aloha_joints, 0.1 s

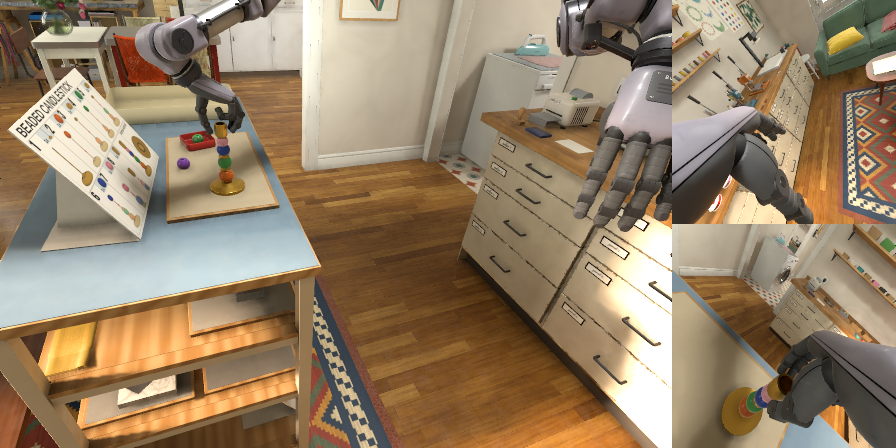R joints 41 8 31 19 -107 -159, 457 -333 180, 0 0 -100, -88 47 0, 38, tips 15 21 124, 23 73 125, 5 73 125, -11 40 66, -27 37 59. L joints 22 22 85 23 -70 -2, 593 424 332, 0 0 -100, -100 0 0, 96, tips 15 12 123, 26 -105 124, 5 -106 125, -16 -106 122, -40 -102 103. Torso joints 786. Base. Camera 1092 346 542, -72 -38 -58, -51 86 6
[0.384, 0.391, 1.478, 0.403, -1.223, -0.038, 1.00, 0.015, 0.012, 0.123, 0.026, -0.105, 0.124, 0.005, -0.106, 0.125, -0.016, -0.106, 0.122, -0.040, -0.102, 0.103, 0.714, 0.137, 0.542, 0.335, -1.869, -2.780, 0.39, 0.015, 0.021, 0.124, 0.023, 0.073, 0.125, 0.005, 0.073, 0.125, -0.011, 0.040, 0.066, -0.027, 0.037, 0.059, 0.786, 0.000, 0.000, 0.000]

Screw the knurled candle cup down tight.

[0.384, 0.392, 1.478, 0.403, -1.223, -0.038, 1.00, 0.015, 0.012, 0.123, 0.026, -0.105, 0.124, 0.005, -0.106, 0.125, -0.016, -0.106, 0.122, -0.040, -0.102, 0.103, 0.712, 0.136, 0.544, 0.331, -1.871, -2.777, 0.39, 0.015, 0.022, 0.124, 0.023, 0.073, 0.126, 0.005, 0.072, 0.125, -0.012, 0.040, 0.065, -0.027, 0.037, 0.059, 0.786, 0.000, 0.000, 0.000]
